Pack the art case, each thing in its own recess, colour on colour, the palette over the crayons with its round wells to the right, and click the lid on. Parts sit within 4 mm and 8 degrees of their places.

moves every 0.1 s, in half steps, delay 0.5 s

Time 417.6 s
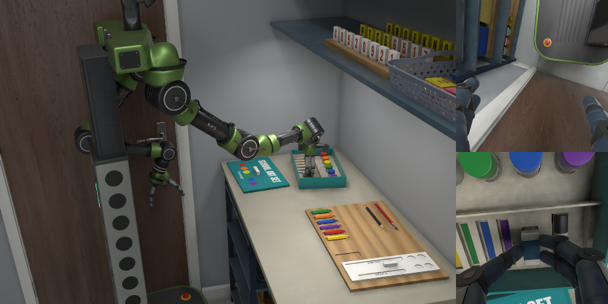C524 R575740726500600500501500400017t500482645i512516647m488516647e502679663 L415772733520598507408521466126t500575645i512426647m488426647e345685706

R502494502489500512500
R502494502486500518500
R504492503483500521500
R504492503483500521500
R502492500486500518500
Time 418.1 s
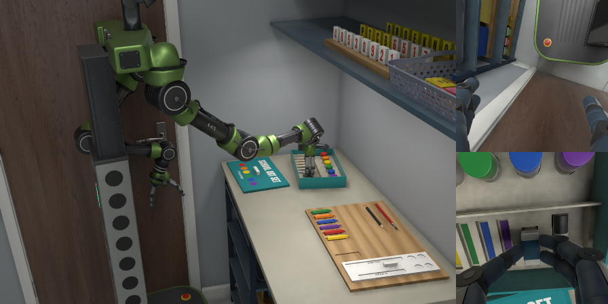C524 R575740726500600500501500400017t500482645i512516647m488516647e502679663 L415772733520598507408521466126t500575645i512426647m488426647e345685706

R496492497e554372536
Re536408524
R491496494
hold
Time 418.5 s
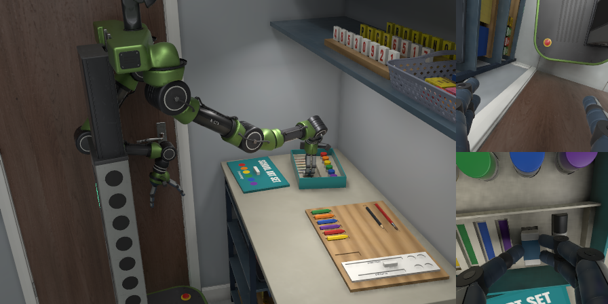C524 R575740726492599494501494400017t500482645i512516647m488516647e508670667 L415772733520598507408521466126t500575645i512426647m488426647e345685706

hold
hold
hold
hold
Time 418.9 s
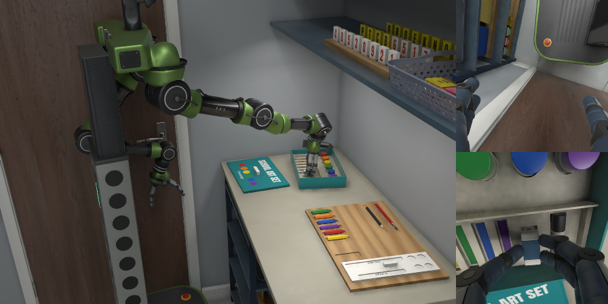C524 R576739726484598488502488401017t500482645i512516647m488516647e516650672 L415772734520598507408521466126t500575645i512426647m488426647e345685706

hold
hold
R504502501503500496500e473582482
R500502500506500493500
